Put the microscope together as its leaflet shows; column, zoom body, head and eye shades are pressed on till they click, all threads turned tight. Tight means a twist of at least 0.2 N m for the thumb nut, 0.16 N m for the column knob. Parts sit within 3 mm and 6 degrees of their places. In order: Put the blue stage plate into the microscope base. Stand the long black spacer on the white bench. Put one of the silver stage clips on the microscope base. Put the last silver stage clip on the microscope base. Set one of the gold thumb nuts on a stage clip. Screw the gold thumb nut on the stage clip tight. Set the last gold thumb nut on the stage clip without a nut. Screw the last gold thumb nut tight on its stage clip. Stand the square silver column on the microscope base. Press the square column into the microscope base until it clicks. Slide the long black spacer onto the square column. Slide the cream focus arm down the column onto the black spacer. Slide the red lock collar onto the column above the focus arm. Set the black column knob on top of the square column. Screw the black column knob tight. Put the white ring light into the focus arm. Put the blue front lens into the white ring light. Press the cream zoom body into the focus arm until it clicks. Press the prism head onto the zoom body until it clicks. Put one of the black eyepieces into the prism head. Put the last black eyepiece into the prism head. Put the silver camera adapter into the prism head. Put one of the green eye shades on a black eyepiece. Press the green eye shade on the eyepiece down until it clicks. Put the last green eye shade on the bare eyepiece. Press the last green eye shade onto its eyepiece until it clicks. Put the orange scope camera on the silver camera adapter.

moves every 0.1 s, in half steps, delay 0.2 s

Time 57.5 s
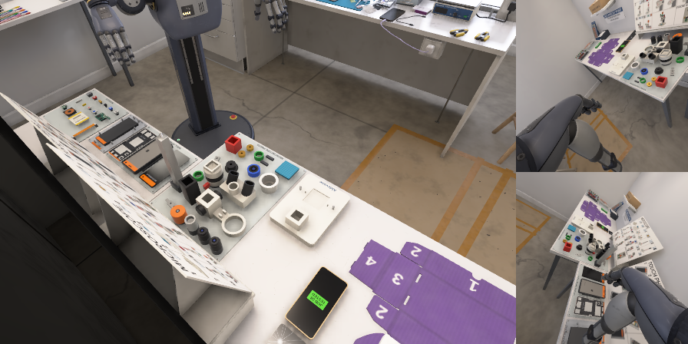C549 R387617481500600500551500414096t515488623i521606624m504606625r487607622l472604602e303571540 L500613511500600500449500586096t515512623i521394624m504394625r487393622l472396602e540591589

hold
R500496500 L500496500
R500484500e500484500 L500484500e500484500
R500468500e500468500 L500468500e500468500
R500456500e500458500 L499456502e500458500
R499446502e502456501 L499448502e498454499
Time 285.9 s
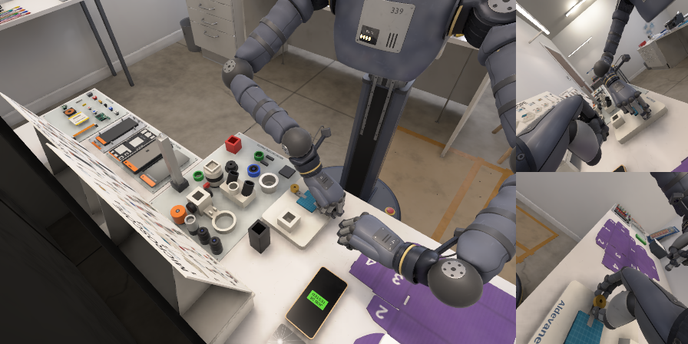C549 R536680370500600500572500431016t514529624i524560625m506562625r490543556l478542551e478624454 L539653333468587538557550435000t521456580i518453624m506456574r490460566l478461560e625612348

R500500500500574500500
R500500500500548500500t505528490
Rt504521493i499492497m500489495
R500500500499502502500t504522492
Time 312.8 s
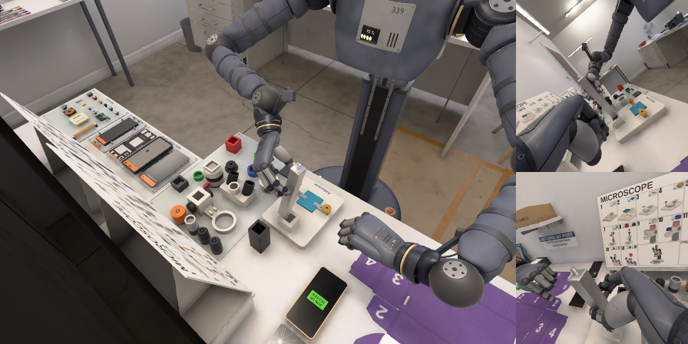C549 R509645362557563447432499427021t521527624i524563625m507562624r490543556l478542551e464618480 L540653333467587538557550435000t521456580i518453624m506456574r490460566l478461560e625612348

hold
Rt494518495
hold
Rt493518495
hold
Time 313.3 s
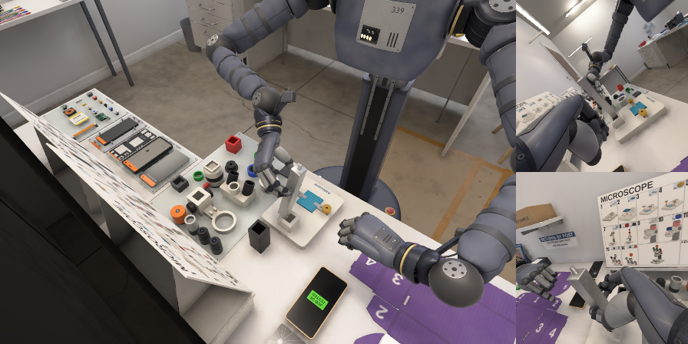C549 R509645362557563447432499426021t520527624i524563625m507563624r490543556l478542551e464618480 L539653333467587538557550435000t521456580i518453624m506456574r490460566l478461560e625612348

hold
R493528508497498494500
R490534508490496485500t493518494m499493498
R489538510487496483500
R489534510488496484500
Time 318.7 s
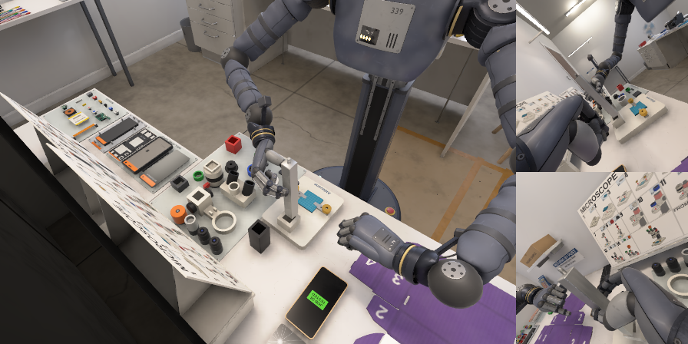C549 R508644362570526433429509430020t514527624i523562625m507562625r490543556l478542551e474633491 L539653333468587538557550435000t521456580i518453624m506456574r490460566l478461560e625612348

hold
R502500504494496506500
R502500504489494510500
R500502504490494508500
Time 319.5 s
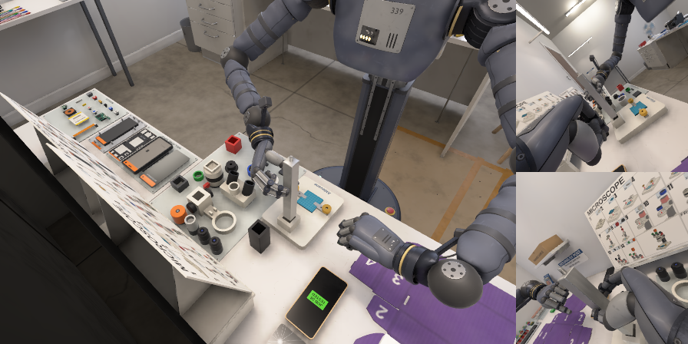C549 R508645362571526434432501427020t514527624i523562625m507562625r490543556l478542551e473633491 L539653333468587538557550435000t521456580i518453624m506456574r490460566l478461560e625612348

hold
R502504501t506531488i499485494
R502510501499498502500
R502512501
R501512503
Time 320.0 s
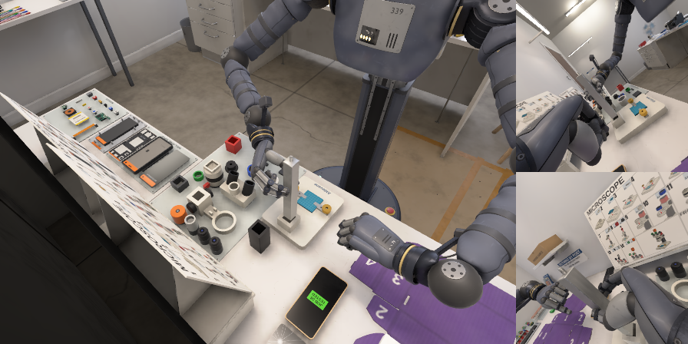C549 R508645362571526434431502427020t515527624i523562625m507562625r490543556l478542551e473633491 L539653333468587538557550435000t521456580i518453624m506456574r490460566l478461560e625612348

R502512504
R502512504
hold
hold
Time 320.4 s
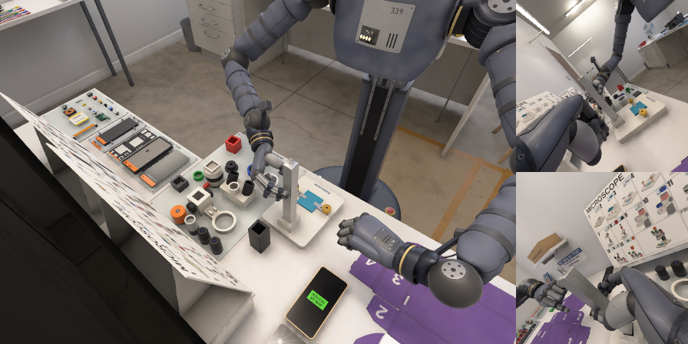C549 R508647362571526435432501427020t515527624i525562625m508562625r490543556l478542551e474634491 L539653333468587538557550435000t521456580i518453624m506456574r490460566l478461560e625612348

hold
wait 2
R505500503
R505490503
hold
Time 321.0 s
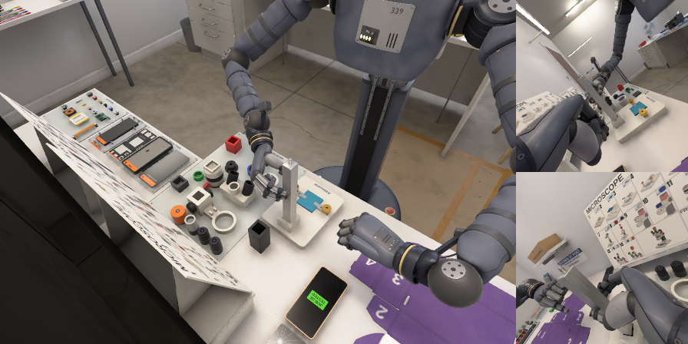C549 R507647362571526434432501427020t516527624i525562625m508562625r490543556l478542551e474634491 L539653333468587538557550435000t521456580i518453624m506456574r490460566l478461560e625612348

R503492502
hold
hold
hold
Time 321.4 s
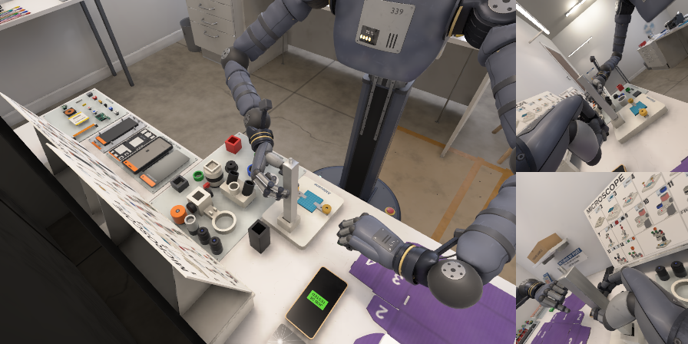C549 R508646362571526435432501427020t515527624i525562625m508562625r490543556l478542551e474633491 L539653333468587538557550435000t521456580i518453624m506456574r490460566l478461560e625612348

R501498503502502501500
R500498504502502504500
hold
R502502504
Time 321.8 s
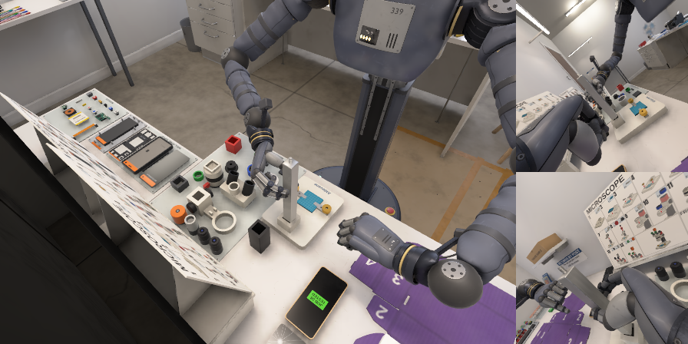C549 R507646362570527434431501427020t515527624i525562625m508562625r490543556l478542551e474633491 L539653333468587538557550435000t521456580i518453624m506456574r490460566l478461560e625612348

R503510502
R503518502
hold
R502504504
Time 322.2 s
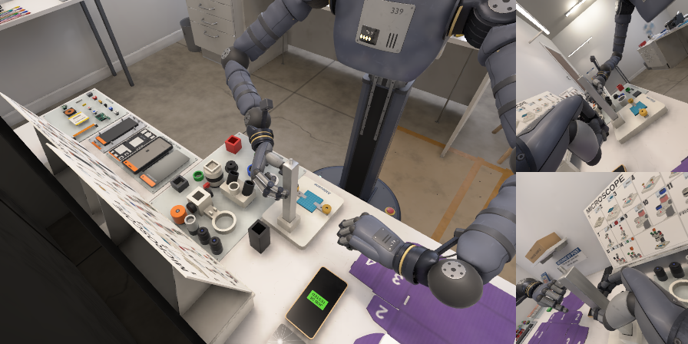C549 R507647362570528434431501427020t515527624i525562625m508562625r490543556l478542551e474634491 L539653333468587538557550435000t521456580i518453624m506456574r490460566l478461560e625612348

R502500504500500500500
hold
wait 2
R502508504
R502520504
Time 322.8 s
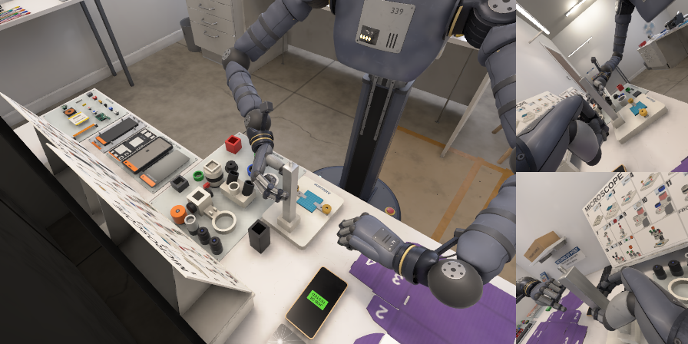C549 R507649362570528434431501427020t515527624i525562625m507562625r490543556l478542551e474634491 L539653333468587538557550435000t521456580i518453624m506456574r490460566l478461560e625612348

R503526502t506531489i497485495m498485493
R503524502
hold
R502506504t505524492i498488496m499488495
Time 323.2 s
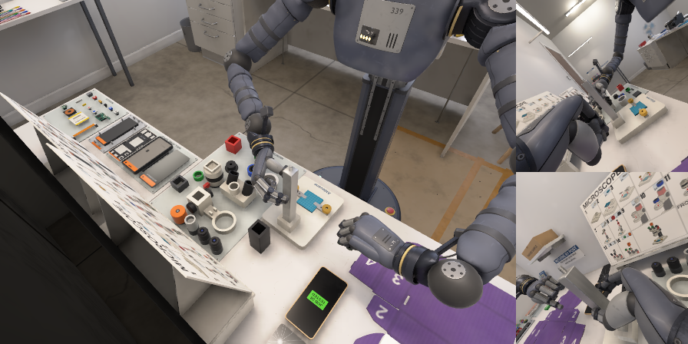C549 R507653362570528434431501427020t515527624i524562625m507562625r490543556l478542551e476636491 L539653333468587538557550435000t521456580i518453624m506456574r490460566l478461560e625612348

Rt502508498i499496499m500496498
Rt500499500i500501500m500501500
Rt500498500i500502500m500502500
Rt500498500i500504500m500503500
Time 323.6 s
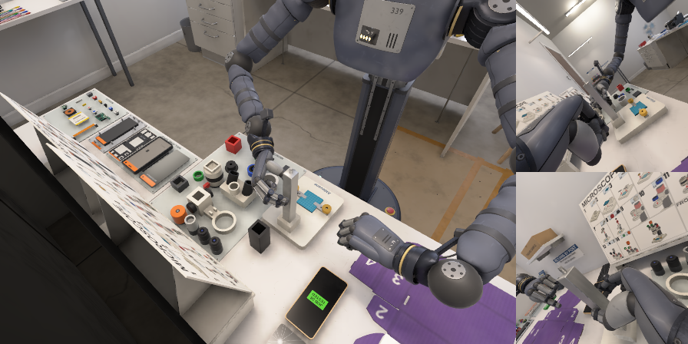C549 R507654362570528434431501427022t515526624i524562625m507563625r490543556l478542551e476637491 L539653333468587538557550435000t521456580i518453624m506456574r490460566l478461560e625612348

Rt501497500i500504500m500504500
Rt500493500i500510500m500509500r500500503l500498504
Rt500495500i500508500r500499504l500499503
Rr500498507l501498506
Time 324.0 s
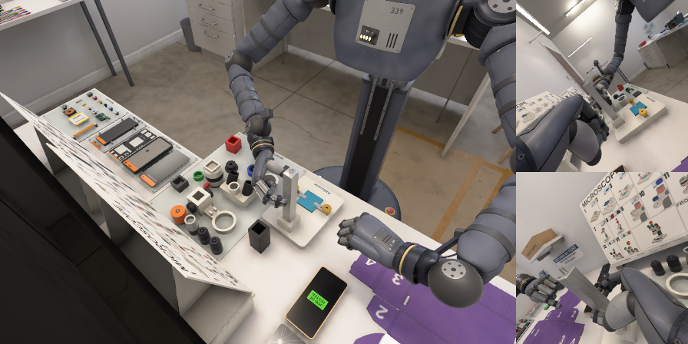C549 R508654362570528434431501427029t515523624i524567625m507567625r490543556l478542551e476636491 L539653333468587538557550435000t521456580i518453624m506456574r490460566l478461560e625612348

Rm499502500r500499504
Rr499501503l500500503
Rt500501500r500500502l500500502
Rt500501500r500500502
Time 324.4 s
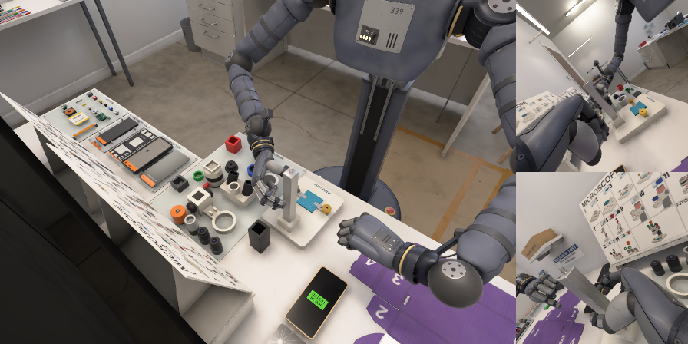C549 R508654362570528434431501427040t515519624i524574625m506574625r490541563l479539557e476636491 L539653333468587538557550435000t521456580i518453624m506456574r490460566l478461560e625612348

hold
Rr500499501l501500501
R503500502503500502500r500499501
R504502500510498511500r500499501
R504504500518498520500e467460469
R504506500524500526500
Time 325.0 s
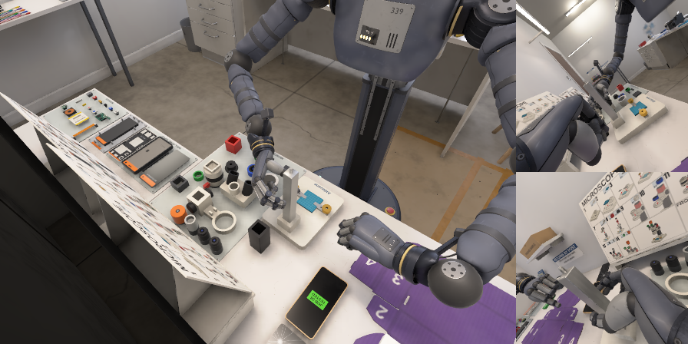C549 R508654362570530435431502427040t515519624i524574625m506574625r490540565l479539559e476636491 L539653333468587538557550435000t521456580i518453624m506456574r490460566l478461560e625612348

R504506500525500529500
R505506499525500529500
R505504499524500526500
R506504501516498516500e485472466
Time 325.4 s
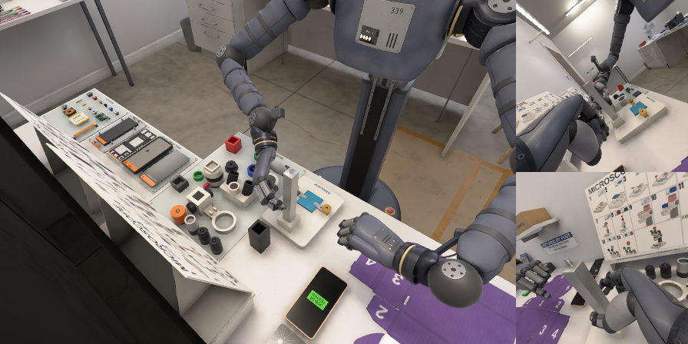C549 R508656362562553442431500427040t515519624i524574625m506574625r490540566l479539559e470629486 L539653333468587538557550435000t521456580i518453624m506456574r490460566l478461560e625612348

hold
hold
hold
hold
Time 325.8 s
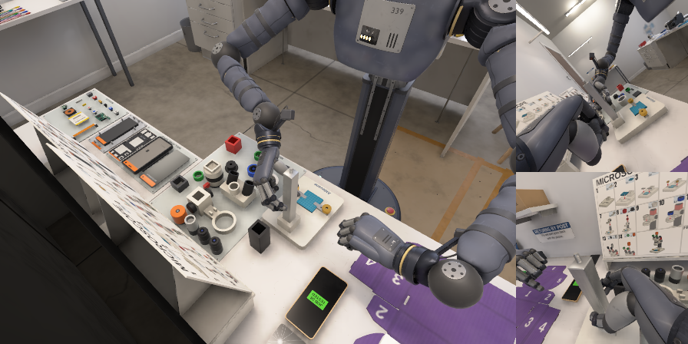C549 R508657362556564448432500427040t515519624i524574625m506574625r490540566l479539559e468624481 L539653333468587538557550435000t521456580i518453624m506456574r490460566l478461560e625612348

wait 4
R502502501
hold
hold
hold
R501500503t500505500i500495500m500495500
hold
Rt500505500i500494500
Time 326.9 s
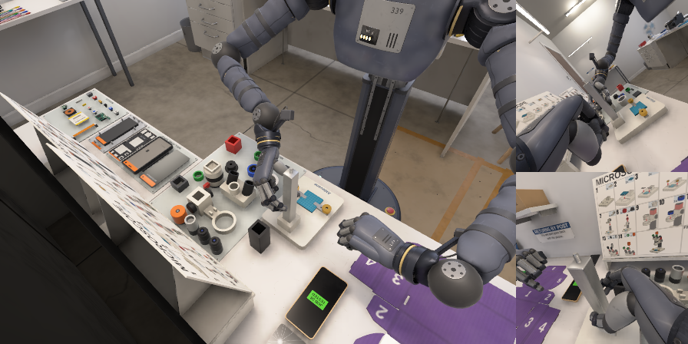C549 R508657362556564448432500427040t515519624i524574625m506574625r490540566l479539559e468624481 L539653333468587538557550435000t521456580i518453624m506456574r490460566l478461560e625612348

Rt500504500i500494500m500495500
Rt500504500i500494500
Rt500504500i500494500m500495500
Rt499500500i499499500m500495500
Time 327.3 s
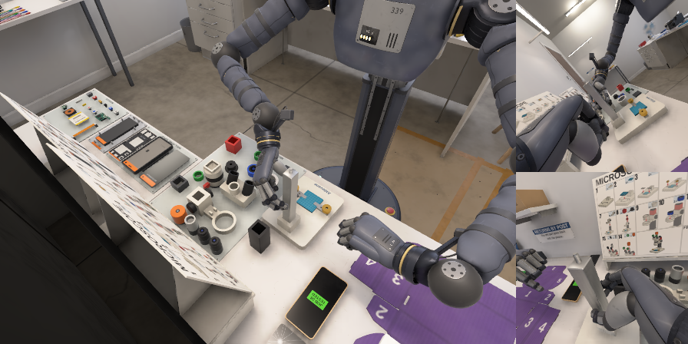C549 R508657362556564448432500427028t515525624i524567626m506568625r490540566l479539559e468624481 L539653333468587538557550435000t521456580i518453624m506456574r490460566l478461560e625612348

Rm500495500
Rt501511497i499493498m500497498
Rt504533488i498483494m500488494r500500498l500500498
Rt506548475i496475490m499480489r500500497
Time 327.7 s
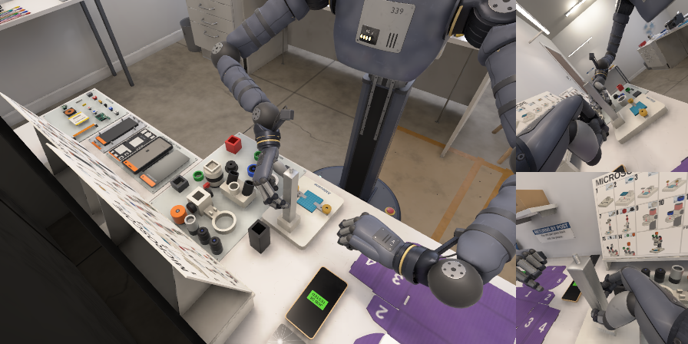C549 R508657362556564448432500427024t515525625i524564626m506563626r490540566l479539559e468624481 L539653333468587538557550435000t521456580i518453624m506456574r490460566l478461560e625612348

Rt507551470i495472487m499476487l501500497
Rt508550471r500500497
Ri501471487r500500497l501501498
Rl500500498
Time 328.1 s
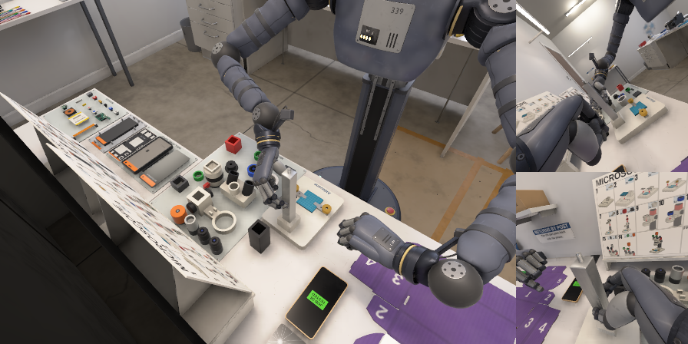C549 R508657362556564448432500427019t514529624i518563625m505563625r490540563l479539557e468624481 L539653333467587538557550435000t521456580i518453624m506456574r490460566l478461560e625612348

Rr500500497l500500498
hold
Rt507549471r500501497l500501498
hold
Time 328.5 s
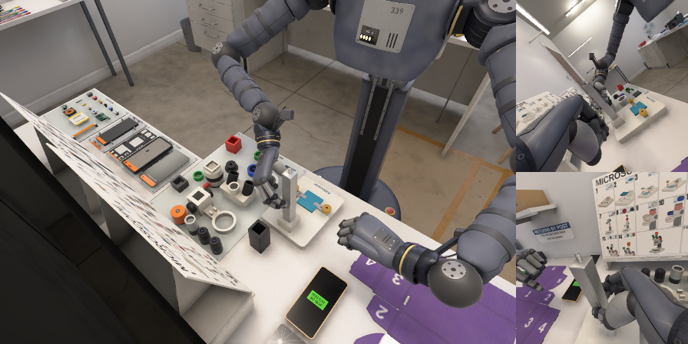C549 R508657362556564448432500427019t515529624i522563625m503563625r490540560l479540554e468624481 L539653333468587538557550435000t521456580i518453624m506456574r490460566l478461560e625612348

R503504502
R503512502t506549471r499501499l500501498
R502522504
R502532504
R502542504r500501499
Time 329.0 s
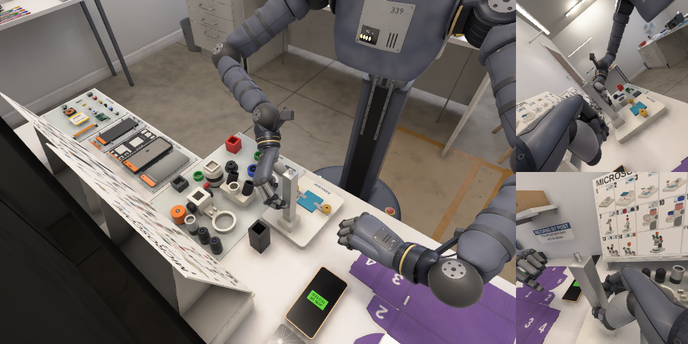C549 R508657362556564447432500427019t515529624i522563625m503563624r490541557l478541552e468625481 L539653333467587538557550435000t521456580i518453624m506456574r490460566l478461560e625612348

R501546503t506549470
R501548503505502499500
hold
R502546501
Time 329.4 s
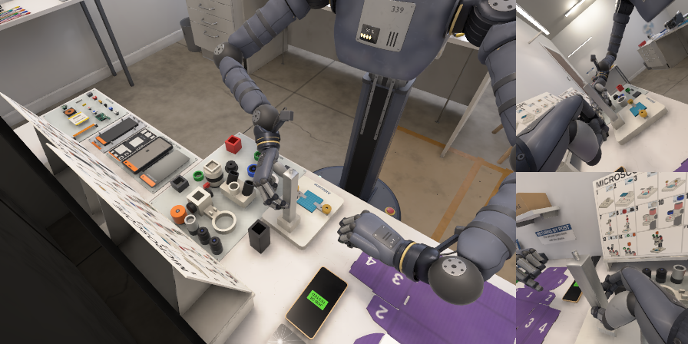C549 R508658362557562446432498426019t518529624i523563625m504562624r490542556l478541551e469626482 L539652334467587538557550434000t521456580i518453624m506456574r490460566l478461560e625612348

hold
hold
R502530501t503544476i497475489m502480490r500501499
R502514501t502540481i497478491m502483492
R503500499t501537484i498480492m499484493
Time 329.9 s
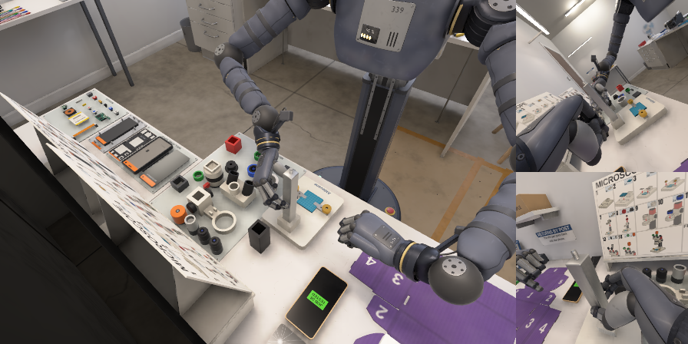C549 R508658362557562446432498426019t518529624i523563625m504562624r490542556l478541551e469627482 L539652334467587538557550434000t521456580i518453624m506456574r490460566l478461560e625612348

R504488498t500535485i499481493m496486494
R503488499t501533487i499482494e493484484
R504488500t501532487i499483494m499487494
Rt501531488
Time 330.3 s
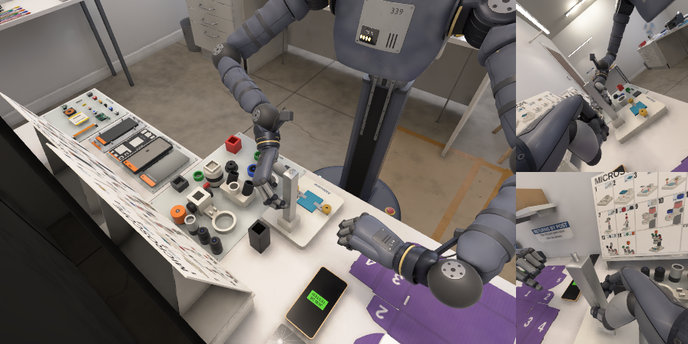C549 R508658362556564448432501427020t518528624i523563625m506563625r490543555l478541551e468625482 L539653333468587538557550435000t521456580i518453624m506456574r490460566l478461560e625612348

R504490500t502531488i498484494
Rt503530488
Rt503530489m500488495
Rt504530489
Ri499485494
hold
R503494502
Rt504523492i499489496m500491496
R503496502t501508498i499496499m500497499
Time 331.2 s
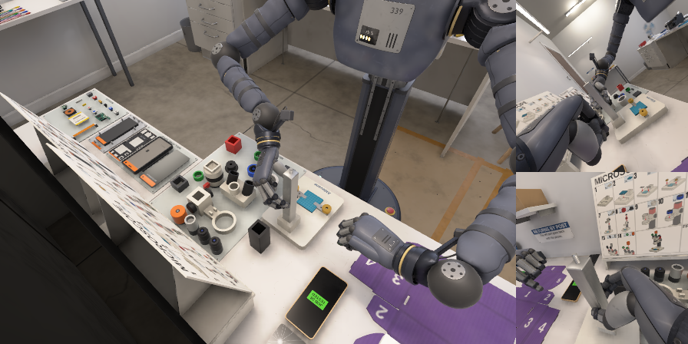C549 R508658362556564448431501427020t516527624i523562625m505563625r490543555l478541551e468624481 L539653333468587538557550435000t521456580i518453624m506456574r490460566l478461560e625612348

Rt500499500i500501500m500501500
Rt500498500i500502500m500502500
R502500504t501498500i500503500m500504500
Rt501497500i500504500m500504500
Rt500493500i500510500m500509500r500498504l500500503
Rt500495500m501507500r500499503l500499503
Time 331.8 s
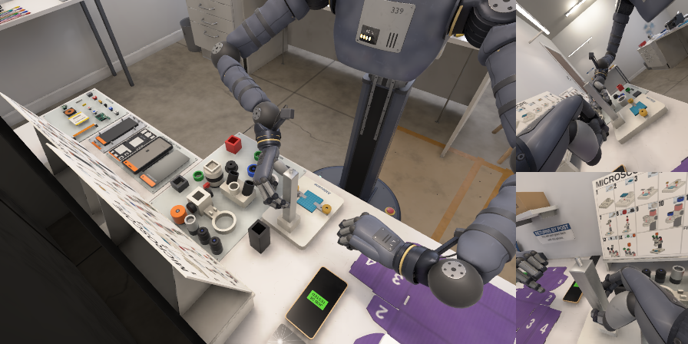C549 R508656362557563447432500427026t515524624i523565626m505565625r490543555l478541551e468624481 L539653333467587538557550435000t521456580i518453624m506456574r490460566l478461560e625612348

Rr500498507l501498506
Ri500501500r500499504l500499504
Rm500501500l500500503
Rr500500502l500500502
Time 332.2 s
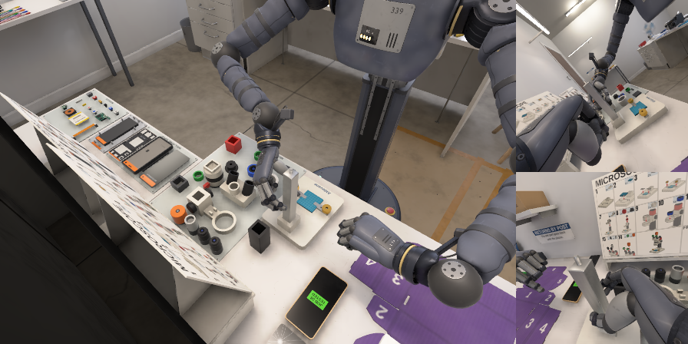C549 R508657362556564447432500427040t515519624i523574626m506573625r490541560l478540554e468624481 L539653333468587538557550435000t521456580i518453624m506456574r490460566l478461560e625612348

Rr500500502
Rr500500502
Rr500500502l500500501
R500498504t500496500i501505500m500504500r500500502
R484482519t500493500i501508500m500508500l501500501
R470464531
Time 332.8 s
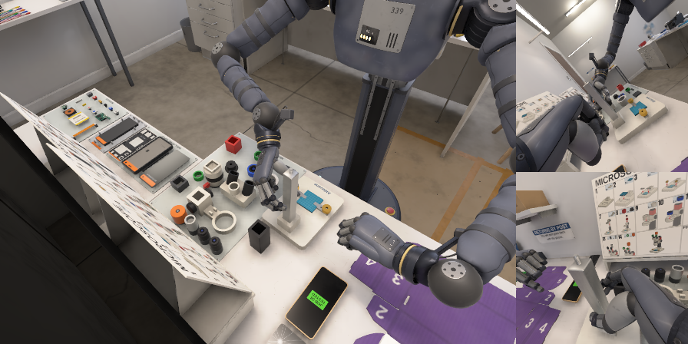C549 R508657362556564448432501427041t515519624i523574626m506574625r490540565l478540559e468624481 L539653333468587538557550435000t521456580i518453624m506456574r490460566l478461560e625612348

R459458534i500504500
R453466526502500501500
R437500500504500505500
R426534473506498506500
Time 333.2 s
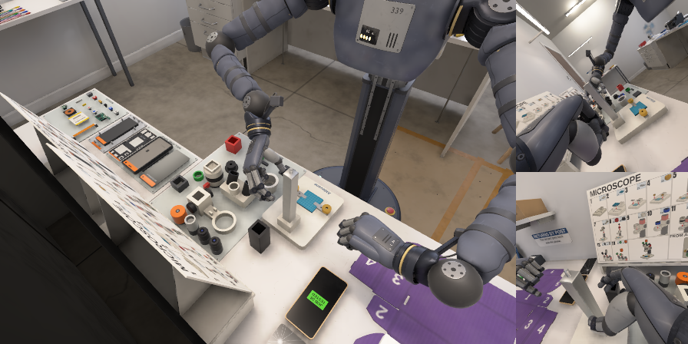C549 R501650367556564447431500427055t515512624i524582626m506582625r490540566l479540559e464619487 L539653333467587538557550435000t521456580i518453624m506456574r490460566l478461560e625612348

R422556459507498508500e493476449
R427560458507500508500
R455556467
R484546477502500504500
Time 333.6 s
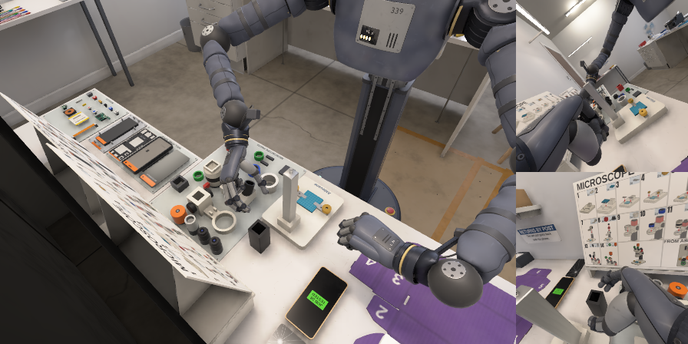C549 R485657361553569451432500426055t515512624i524582626m506582625r490540566l479540559e461612484 L539653333468587538557550435000t521456580i518453624m506456574r490460566l478461560e625612348

R500530488
hold
hold
hold
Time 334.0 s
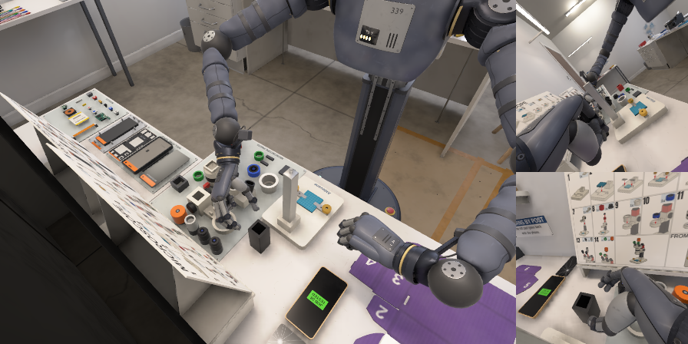C549 R481665356552571452432500426055t515512624i524582626m506582625r490540566l479540559e462613477 L539653333468587538557550435000t521456580i518453624m506456574r490460566l478461560e625612348

hold
R513514494
R523530484
R531536479
R528534479t500505500i500496500m500496500
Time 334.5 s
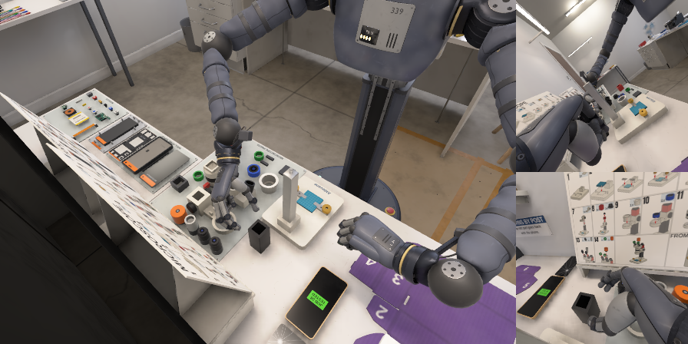C549 R481666356552571452432500427055t515512624i524582626m506582625r490540566l479540559e463614476 L539653333468587538557550435000t521456580i518453624m506456574r490460566l478461560e625612348

R524530482t500506500i500495500m500495500
R522528485i500495500
R514516492t500504500i500495500m500496500
R507506500t500504500i500494500m500496500
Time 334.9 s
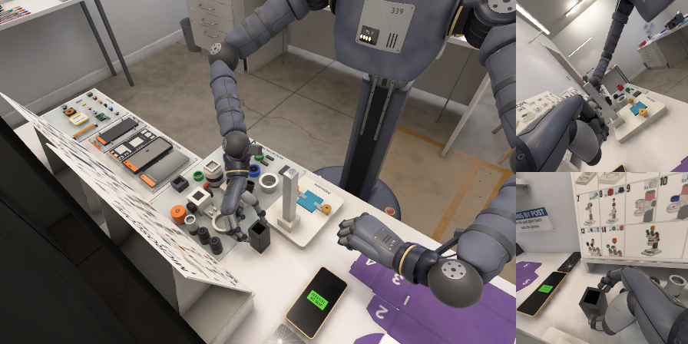C549 R486673351552571452432500426049t515515624i524579626m506579625r490540566l479540559e468620471 L539653333468587538557550435000t521456580i518453624m506456574r490460566l478461560e625612348

Ri500494500m500496500
Rt500504500i500494500m500496500
Rt500499500i500499500m500496501
Rm500496501
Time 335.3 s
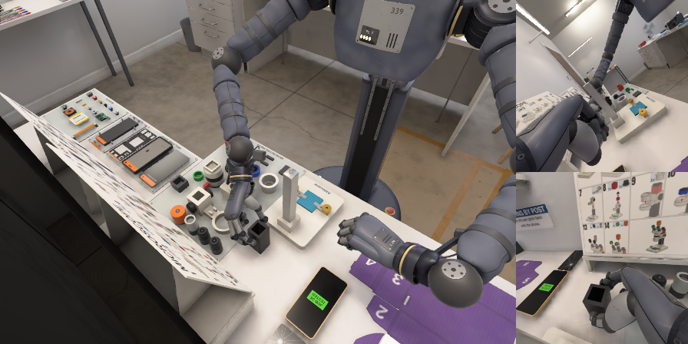C549 R488675349552571452432500426039t515519625i524573626m506574625r490540566l479540559e469622470 L539653333468587538557550435000t521456580i518453624m506456574r490460566l478461560e625612348

Rt500502500i500497500m501500500
Rt500511499i499494499m500498499r500500499l500500499
Rt501518497i499491498m500496498r500500497l500500497
Rt501520495i499490497m500493497
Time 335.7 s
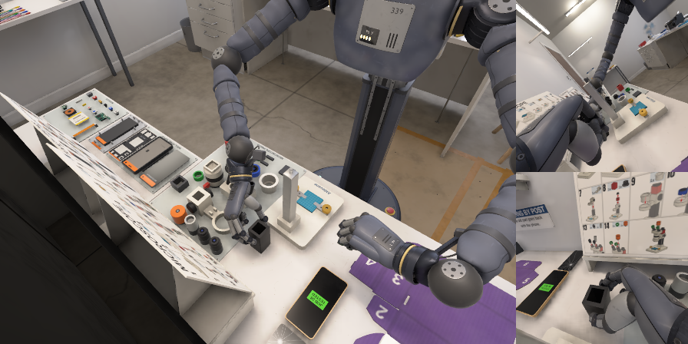C549 R488675349552571452432500427038t515518625i524571626m506571626r490540566l479540559e469622470 L539653333468587538557550435000t521456580i518453624m506456574r490460566l478461560e625612348

R503496502m500492497r500500497
R503464502i499488497m500491497r500500497l501501498
R503428502l501501498e478458494
R502402504t503519496r500500497l500501498
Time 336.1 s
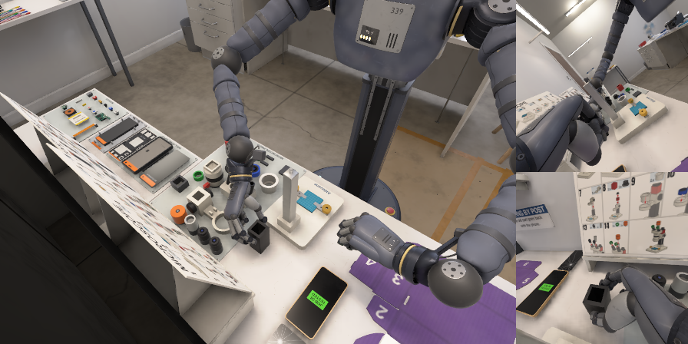C549 R488675349552571452432500427035t515521624i524570625m507571625r490540563l479540556e469622470 L539653333468587538557550435000t521456580i518453624m506456574r490460566l478461560e625612348

R504394505
R505388503i498489498r500500497l500500498
R505388503500500500500e480444491
R507390504r500501498l500501498e483444490
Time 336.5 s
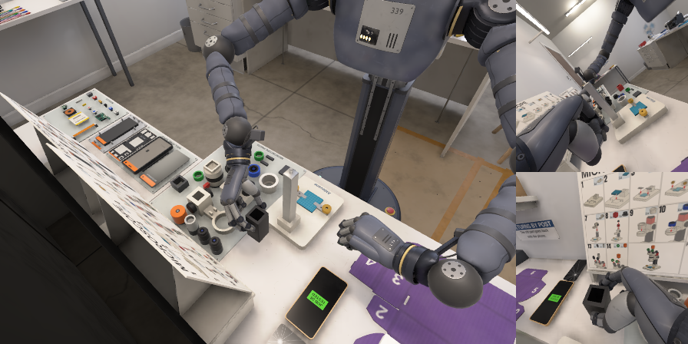C549 R488657350552571452432500427035t515521624i524570625m507571625r490540560l479541554e464613471 L539653333468587538557550435000t521456580i518453624m506456574r490460566l478461560e625612348

R514392508500502500500e486446487
R523394516
R535398523m499492498r499501499l500500499
R550406529
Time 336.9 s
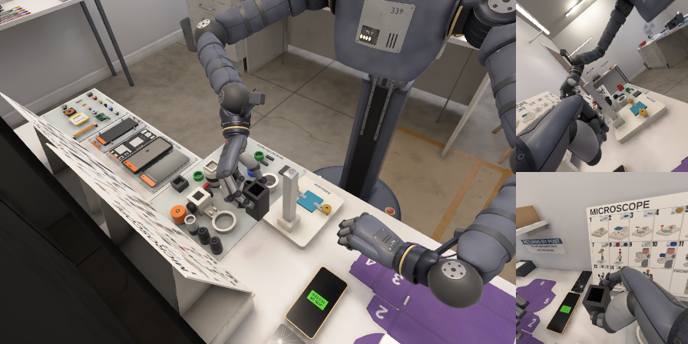C549 R489633350551571451431500427035t515521624i524570626m507571625r491541557l478542552e460602471 L539653333468587538557550435000t521456580i518453624m506456574r490460566l478461560e625612348

R562420536
R573446542500500500500t503519496r500502499e498478492
R573474542e500490493
R548510528e503508495
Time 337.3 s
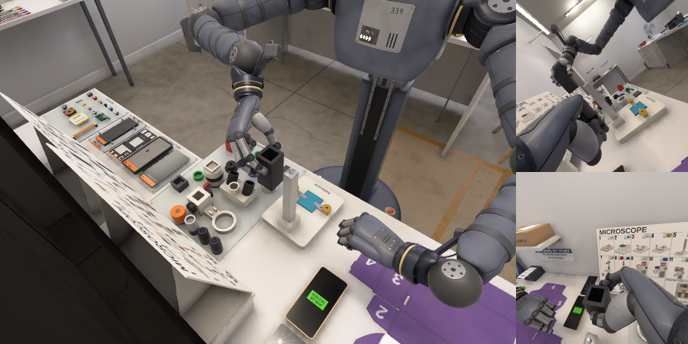C549 R498613356551571451431500428035t515521624i524570626m506571625r490542556l478542551e458594471 L539653333468587538557550435000t521456580i518453624m506456574r490460566l478461560e625612348

R521536512e505524499
R502536504e503516499
Re502508497
hold
